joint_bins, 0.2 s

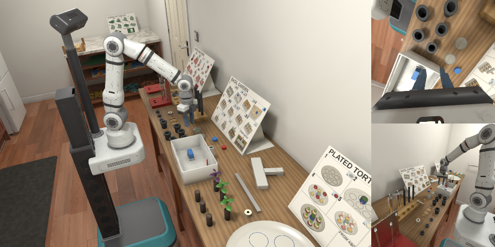R joints 23 8 123 -1 49 36, 423 -161 155, 0 -2 -100, 85 53 -1, 34. Torso joints 511. Base. Camera 87 -1404 920, 21 83 -51, 95 -30 -10

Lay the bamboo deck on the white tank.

100 120 135 128 130 165 78 128 128 128 128
